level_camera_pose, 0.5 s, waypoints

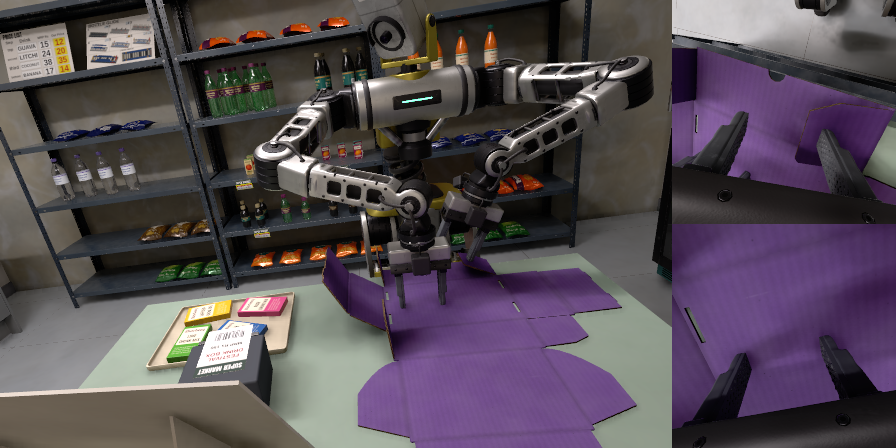R 106 443 687, 0 100 0, 100 0 -6, 66. L 203 404 802, -40 92 2, 91 40 -4, 66. Base. Camera 457, -5 35 93, 99 15 0
R527611422500600500600500494066 L551601450460592502591540496066 B500500500

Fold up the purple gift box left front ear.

R527614422500600500600500493066 L561587454477597490589517458066
